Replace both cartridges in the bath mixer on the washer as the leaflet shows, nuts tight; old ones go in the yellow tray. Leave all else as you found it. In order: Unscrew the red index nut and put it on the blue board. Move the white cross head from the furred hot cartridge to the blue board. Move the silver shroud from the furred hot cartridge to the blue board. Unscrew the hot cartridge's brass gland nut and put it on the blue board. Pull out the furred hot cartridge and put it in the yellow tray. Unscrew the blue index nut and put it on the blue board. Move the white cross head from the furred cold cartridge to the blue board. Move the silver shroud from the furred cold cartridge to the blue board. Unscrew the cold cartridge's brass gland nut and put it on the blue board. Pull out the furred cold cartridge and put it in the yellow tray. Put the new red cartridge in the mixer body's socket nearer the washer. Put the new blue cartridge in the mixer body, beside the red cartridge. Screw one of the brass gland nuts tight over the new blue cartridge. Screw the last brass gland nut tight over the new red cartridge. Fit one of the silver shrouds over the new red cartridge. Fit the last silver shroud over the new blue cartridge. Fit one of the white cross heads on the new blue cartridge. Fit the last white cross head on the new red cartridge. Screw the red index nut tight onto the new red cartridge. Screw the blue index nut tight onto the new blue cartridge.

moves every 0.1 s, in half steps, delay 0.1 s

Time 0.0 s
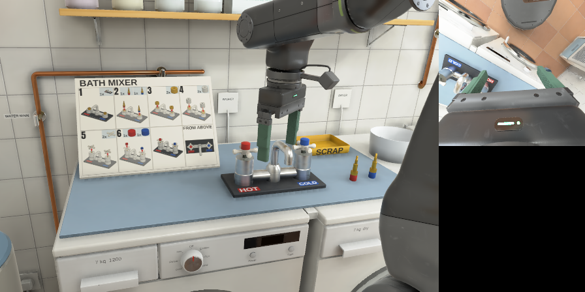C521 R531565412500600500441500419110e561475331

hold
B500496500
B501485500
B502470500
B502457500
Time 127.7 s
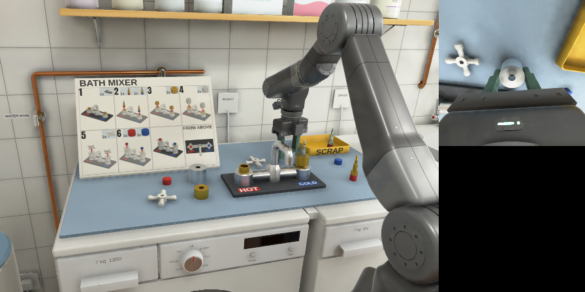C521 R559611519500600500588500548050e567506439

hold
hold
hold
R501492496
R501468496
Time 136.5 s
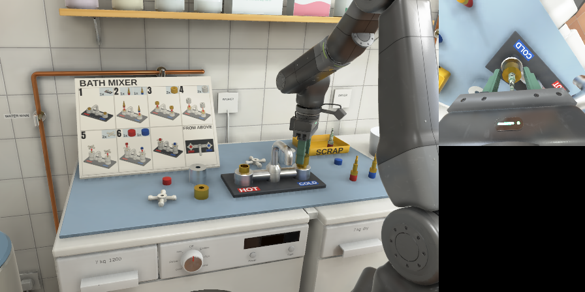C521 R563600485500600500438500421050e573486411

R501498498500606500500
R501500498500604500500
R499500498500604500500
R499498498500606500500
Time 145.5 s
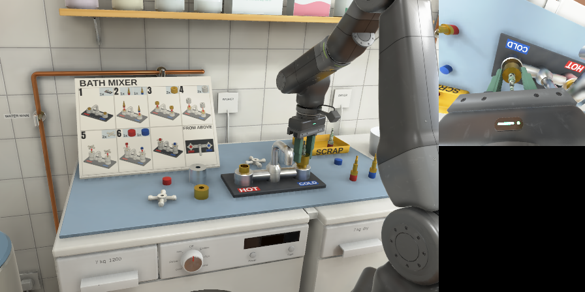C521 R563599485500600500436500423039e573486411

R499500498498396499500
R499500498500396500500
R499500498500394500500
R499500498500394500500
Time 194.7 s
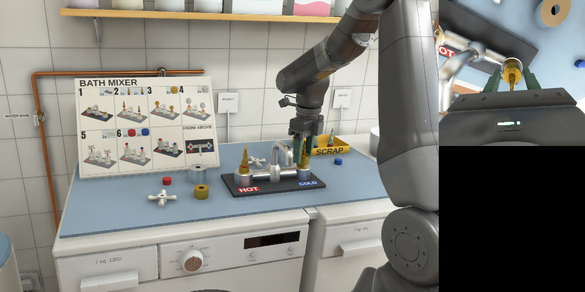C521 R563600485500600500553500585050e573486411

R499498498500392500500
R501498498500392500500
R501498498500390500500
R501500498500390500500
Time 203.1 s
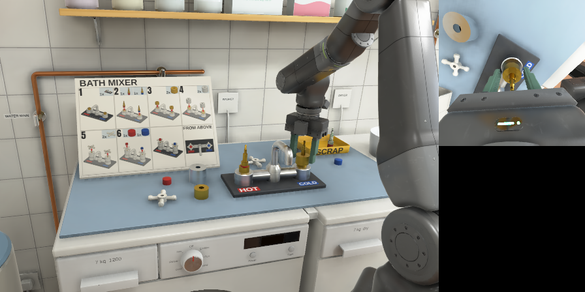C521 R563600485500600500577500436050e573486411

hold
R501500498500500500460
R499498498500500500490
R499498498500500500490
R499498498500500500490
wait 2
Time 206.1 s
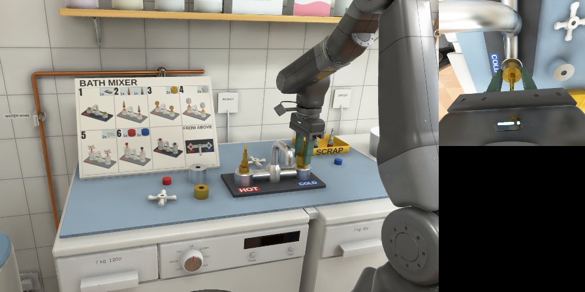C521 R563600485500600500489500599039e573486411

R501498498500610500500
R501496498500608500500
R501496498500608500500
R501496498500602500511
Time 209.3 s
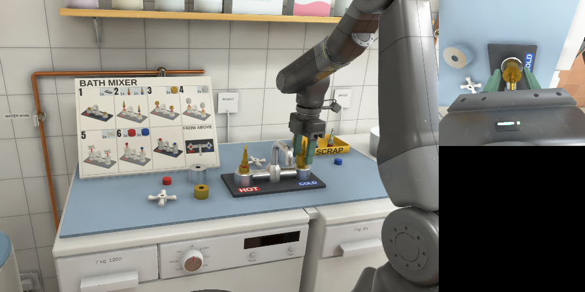C521 R563600485500600500556500417050e573486411

R501498498500438500500
R501500498500478500500
hold
R499498496502500501460
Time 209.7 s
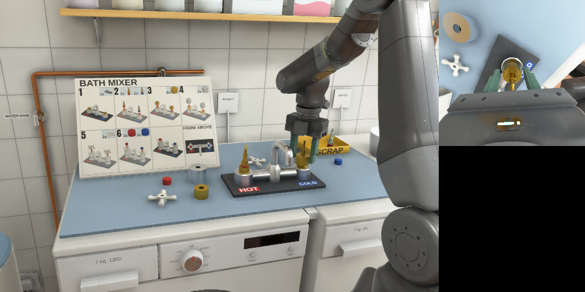C521 R563600485500600500577500436050e573486412

R501498496502500501460
R501498498500500500460
hold
R501498498500502500461
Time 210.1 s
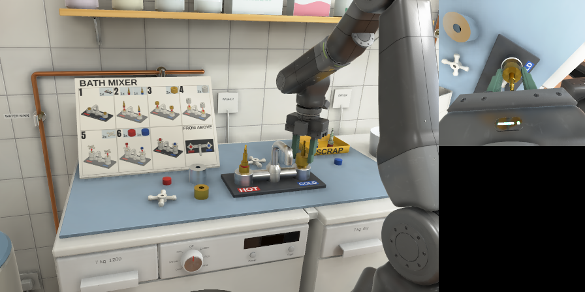C521 R563600485500600500577500436039e573486411

hold
R501498498500508500500
R501498498500546500500
R499498498500588500500
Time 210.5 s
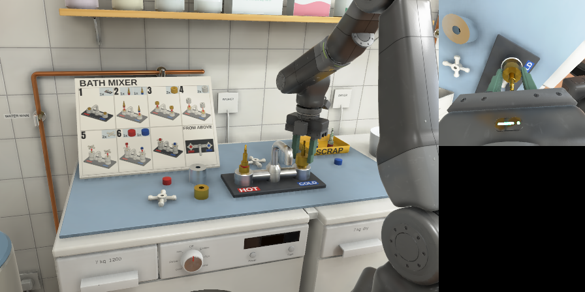C521 R563600485500600500566500425039e573486411

R499498498500606500500
R499498498500608500500
R501498498500608500500
R501498498500608500500
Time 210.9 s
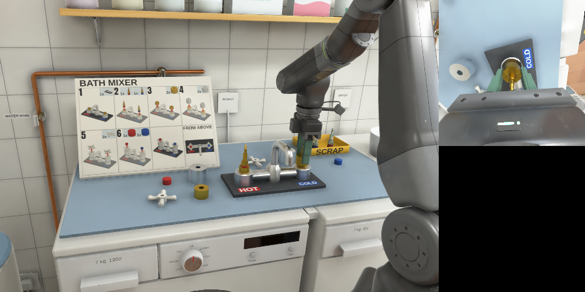C521 R563600485500600500490500401039e573486411

R501498498500608500500
R501498498500610500500
R501498498500610500500
R501498498500608500500
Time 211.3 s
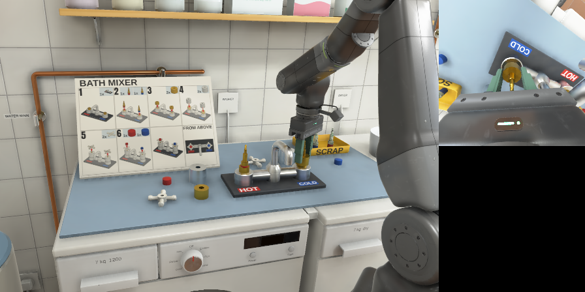C521 R563600485500600500419500441039e573486411

R501498498500608500500
R501498498500610500500
R501498498500610500500
R501496498500608500500
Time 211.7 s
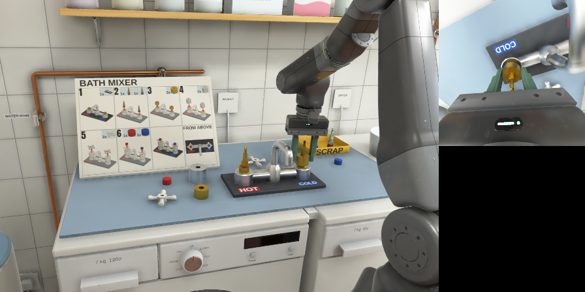C521 R563600485500600500402500521039e573486411

R501496498500608500500
R501496498500610500500
R501496498500610500500
R501496498500608500500
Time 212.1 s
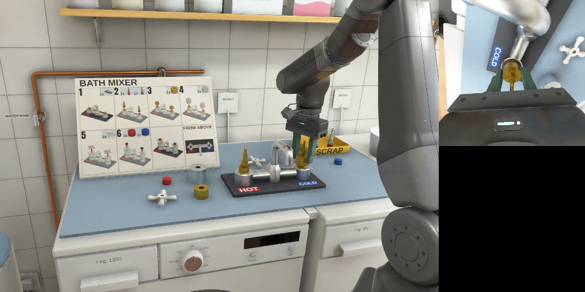C521 R563600485500600500450500587039e573486411

R501496498500608500500
R501496498500610500500
R499496498500612500500
R499498498500612500500
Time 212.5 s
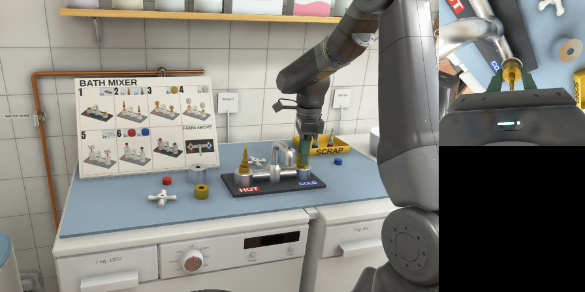C521 R563600485500600500529500596040e573486411

R499498498500614500500
R501498498502606499500
R501498498500566500500
R501498498500526500500
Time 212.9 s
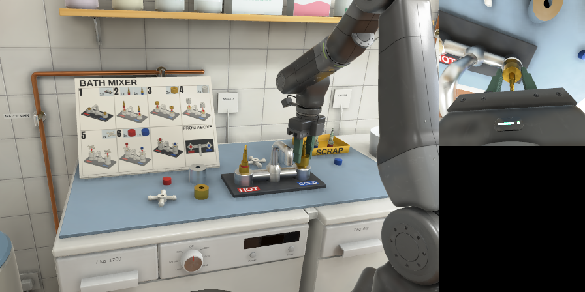C521 R563600485500600500583500556040e573486411

hold
hold
R501498498500504500518
hold
hold
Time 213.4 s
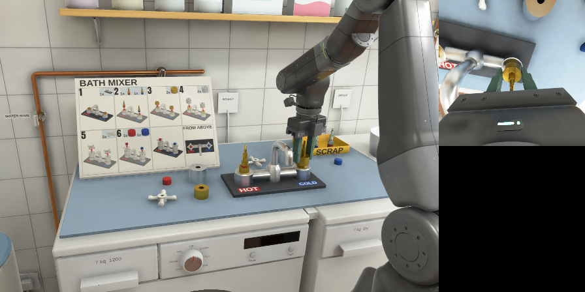C521 R563600485500600500584500554041e573486411

hold
R499484498
R499458498
R501434496
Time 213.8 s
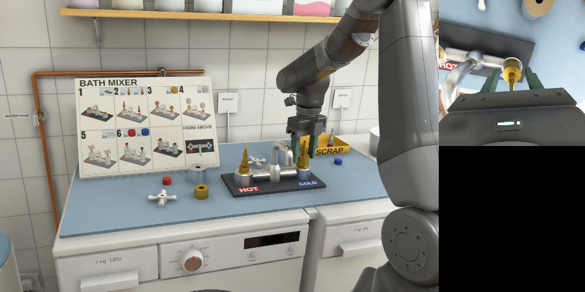C521 R563597485500600500585500553058e573485409

R501422496
R493426494500492500500
R480438490500478500500
R459452482500466500500
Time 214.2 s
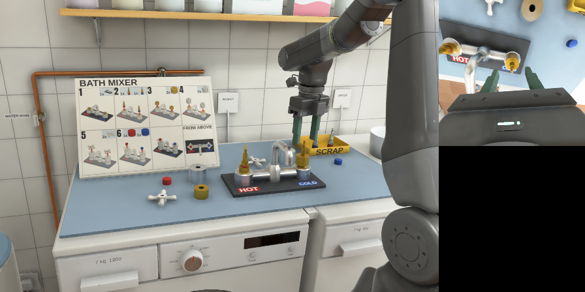C521 R562581485500600500582500557058e575481402

R433466472500454500500
R414478465500446500500
R409488461500440500500
R410494459500436500500
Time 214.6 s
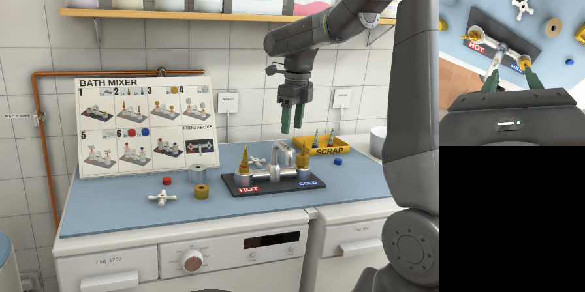C521 R547575478500600500556500583058e572480396

R409500461500432500500
R409508461499430502500
R409514461499428502500
R411518462500426500500
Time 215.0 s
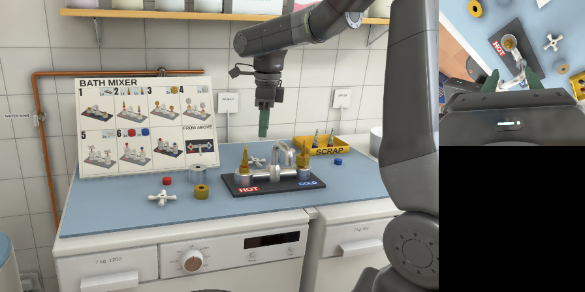C521 R526576470500600500506500600058e565481394

R413524462500426500500
R415532463499428502500
R418540466498428501500
R424550468500430500500
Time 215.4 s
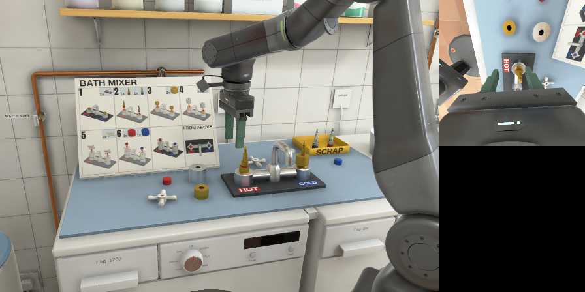C521 R507582462500600500451500587058e555484396

R432560470500434500500
R446566476499436502500
R463568483499440502500
R481560488499446502500
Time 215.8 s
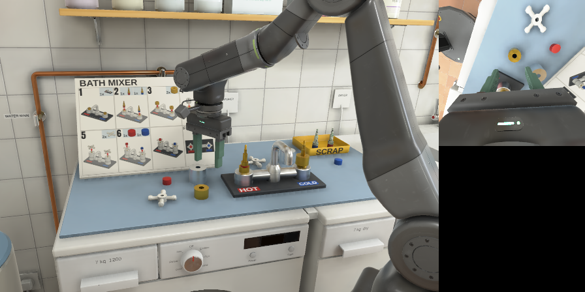C521 R493596457501600500414500552058e544490398

R491546495499452502500
R498528499500466500500
R501512498500486500500
hold
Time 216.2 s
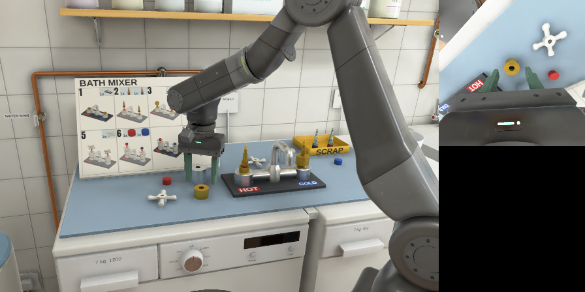C521 R490605456501600500403501523058e541492400

R502498499
R502498499500500500500
R502508501
R502528501
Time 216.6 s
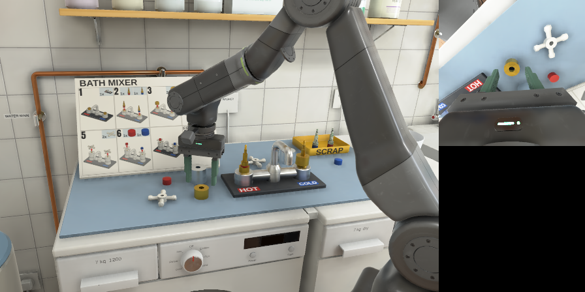C521 R491606456500600500403500523058e541492401

R504538501
R502534499
R502522499
R501510498
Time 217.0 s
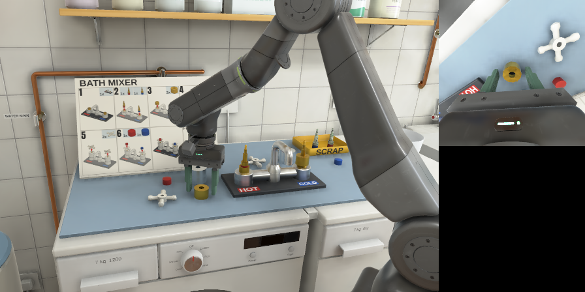C521 R491613456500600500403500523058e538495403

hold
hold
R502498499500500500460
R502498501500500500460
R502498501500500500460
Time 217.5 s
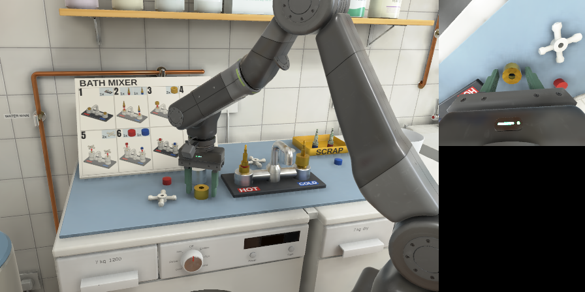C521 R491614456500600500403500523056e537495403

R501498498500500500460
R501498498500500500490
R502498499502500501490
R502498499502500501490
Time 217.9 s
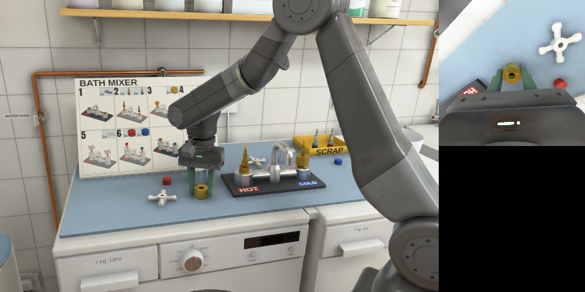C521 R491614456500600500403500523039e538495403

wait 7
R502498501
hold
hold
hold
R502470499500492500500
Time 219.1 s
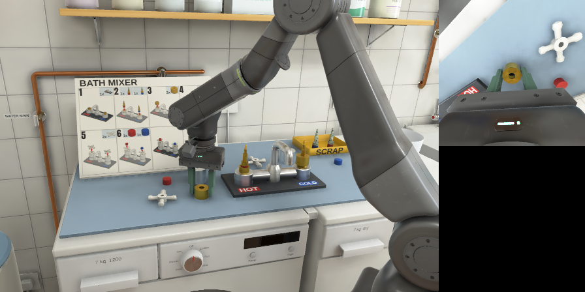C521 R491614456500600501403500523039e538495403

R506440502500482500500
R515416506500466500500
R525408514498448499500
R541410522498434499500
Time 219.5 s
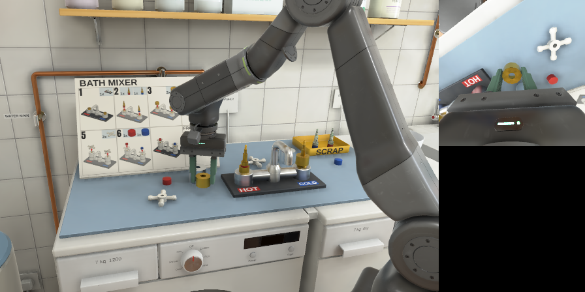C521 R493600457500600501400500503039e546489399

R556418531500428500500
R568432538500426500500
R573446542500424500500
R571460541501426498500
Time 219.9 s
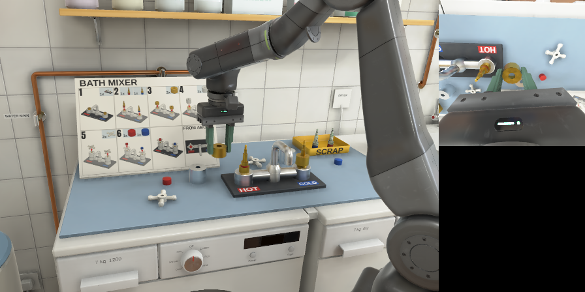C521 R506583465499600500414499450039e557484397

R568474538501430498500
R554490530500438500500
R536502519502448501500
R519504507502470499500
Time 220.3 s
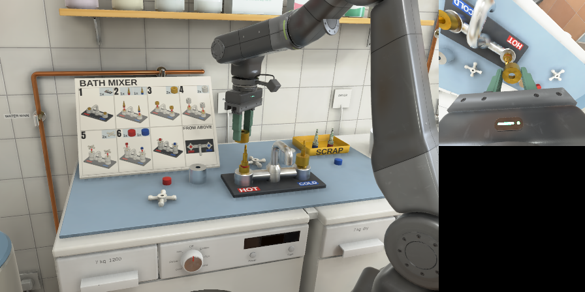C521 R519579473499600500449499414039e561483399

hold
R501500498
R501500498500500500500
R501498498
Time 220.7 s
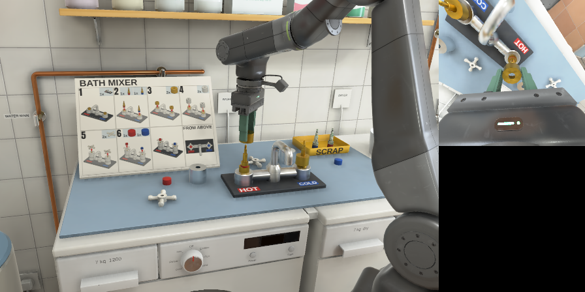C521 R520580473500600500456500410039e561483399

R501500498
R501512498
R501528498
R501534498
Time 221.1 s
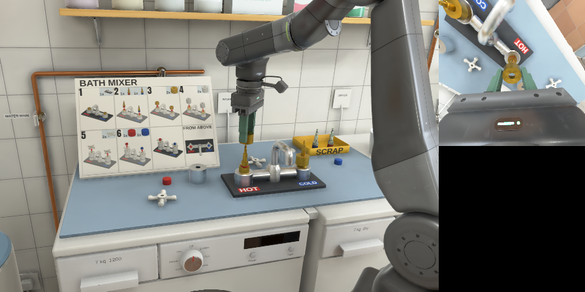C521 R520582473500600500456500410039e560484400

R501534496
R501534496
R501534498
R501530498
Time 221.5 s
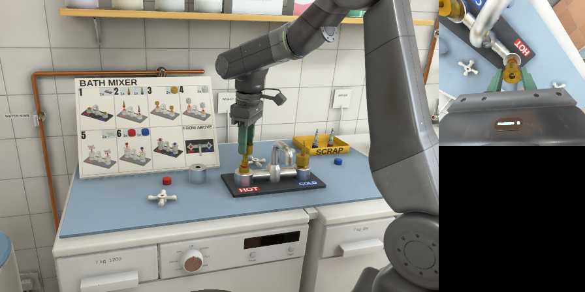C521 R520590473500600500456500410039e558486403

R501524498
R503514497
hold
hold
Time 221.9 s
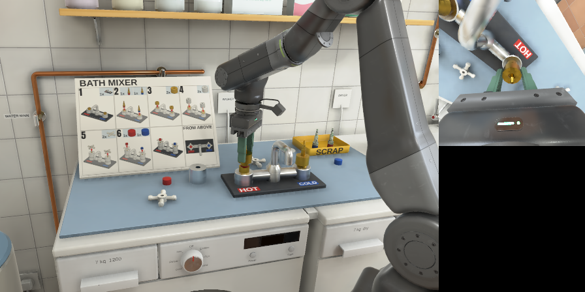C521 R520595473500600500456500410039e557487404

hold
R500506500
R498516499
R499520498
